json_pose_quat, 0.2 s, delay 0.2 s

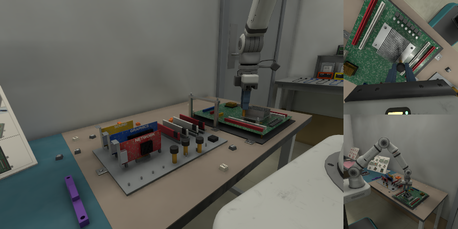R 486 -308 77, 0 0 -100, -75 66 0, 22. Base. Camera 83 274 268, 81 -50 -32, -54 -84 -3
{"arm": {"position": [0.486, -0.308, 0.077], "rotation": [0.001, 0.411, -0.912, 0.000], "gripper": 0.022}, "base": [0.000, 0.000, 0.000]}

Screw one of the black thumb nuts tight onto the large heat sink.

{"arm": {"position": [0.486, -0.309, 0.077], "rotation": [0.001, 0.430, -0.903, 0.000], "gripper": 0.000}}
